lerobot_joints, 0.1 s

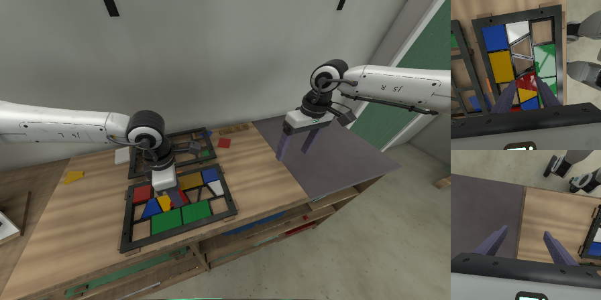R joints 103 42 -106 89 -80 83 -153, 512 -237 113, 0 0 -100, -31 95 0, 96. L joints 100 41 -109 118 -89 75 4, 384 152 59, 0 0 -100, -95 -31 0, 53. Torso joints 381. Base. Head 0 46. Camera 151 0 502, 70 0 -72, 0 -100 0
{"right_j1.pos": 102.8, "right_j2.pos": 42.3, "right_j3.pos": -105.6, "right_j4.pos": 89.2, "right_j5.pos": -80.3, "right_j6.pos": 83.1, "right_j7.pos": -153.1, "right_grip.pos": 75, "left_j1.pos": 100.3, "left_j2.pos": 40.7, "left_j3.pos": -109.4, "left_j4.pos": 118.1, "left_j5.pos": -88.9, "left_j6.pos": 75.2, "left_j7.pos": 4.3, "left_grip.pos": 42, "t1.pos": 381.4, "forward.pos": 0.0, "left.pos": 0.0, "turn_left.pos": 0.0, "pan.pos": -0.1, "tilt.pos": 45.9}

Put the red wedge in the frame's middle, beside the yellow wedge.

{"right_j1.pos": 102.7, "right_j2.pos": 42.3, "right_j3.pos": -105.7, "right_j4.pos": 89.3, "right_j5.pos": -80.4, "right_j6.pos": 83.0, "right_j7.pos": -152.9, "right_grip.pos": 75, "left_j1.pos": 100.2, "left_j2.pos": 40.7, "left_j3.pos": -109.5, "left_j4.pos": 118.1, "left_j5.pos": -89.1, "left_j6.pos": 75.1, "left_j7.pos": 4.4, "left_grip.pos": 31, "t1.pos": 381.4, "forward.pos": 0.0, "left.pos": 0.0, "turn_left.pos": 0.0, "pan.pos": -0.1, "tilt.pos": 45.8}
